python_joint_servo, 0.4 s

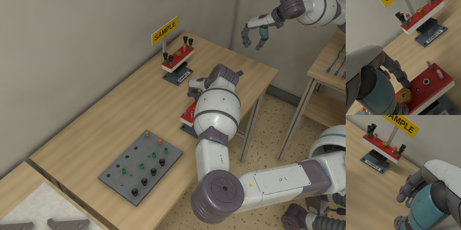R joints 132 47 -68 118 74 -94 59, 690 -115 239, 0 0 -100, 99 15 0, 28, tips 21 34 153, 34 82 155, 9 82 154. L joints -22 114 71 126 74 -71 61, 676 258 149, 1 0 -100, -100 3 -1, 13, tips 11 -35 153, 33 -82 155, 9 -55 88. Torso joints 284. Camera 92 997 1123, 47 -47 -75, -71 -71 0
right.servo_j([2.312, 0.825, -1.188, 2.068, 1.293, -1.636, 1.038])
right.gripper.move(0.028)
right.move_thumb(0.021, 0.034, 0.153)
right.move_index(0.034, 0.082, 0.155)
right.move_middle(0.009, 0.082, 0.154)
left.servo_j([-0.383, 1.982, 1.238, 2.196, 1.296, -1.243, 1.065])
left.gripper.move(0.013)
left.move_thumb(0.011, -0.035, 0.153)
left.move_index(0.033, -0.082, 0.155)
left.move_middle(0.009, -0.055, 0.088)
torso.move(0.284)

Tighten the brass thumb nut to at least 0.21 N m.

right.gripper.move(0.029)
right.move_index(0.034, 0.083, 0.155)
left.gripper.move(0.000)
left.move_thumb(0.022, -0.045, 0.151)
left.move_index(0.025, -0.070, 0.153)
left.move_middle(0.009, -0.055, 0.087)
